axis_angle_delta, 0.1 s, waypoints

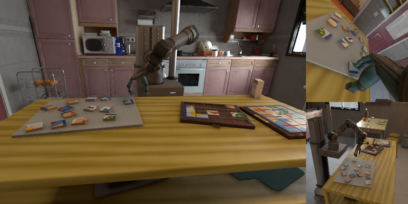R 414 -108 885, -1 1 -100, -29 -96 -1, 51, tips 12 7 104, 18 70 105, 3 71 105. Base. Camera 1129 -132 1095, -94 12 -33, 12 99 2

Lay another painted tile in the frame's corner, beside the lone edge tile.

position: -3.2 -6.5 0.0; rotation: -0.05 -0.03 -1.00 13.5; gripper: 5.1; thumb: 0.0 -0.1 0.0; index: 0.0 0.0 0.0; middle: 0.0 0.0 0.0
base: 0.0 0.1 0.0
